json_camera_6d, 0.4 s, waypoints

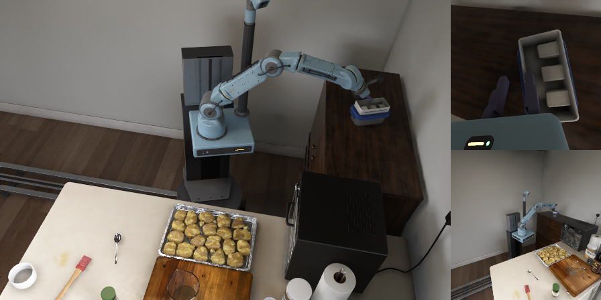R 656 -237 1811, 68 37 63, 21 72 -66, 29. Base. Camera 1497, 4 -68 -73
{"arm": {"position": [0.656, -0.237, 1.811], "rotation": [0.697, -0.584, -0.416, 0.213, 0.723, -0.657], "gripper": 0.029}, "base": [0.000, 0.000, 0.000]}

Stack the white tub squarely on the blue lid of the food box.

{"arm": {"position": [0.628, -0.272, 1.759], "rotation": [0.703, -0.572, -0.422, 0.201, 0.729, -0.654], "gripper": 0.058}, "base": [0.000, 0.000, 0.000]}
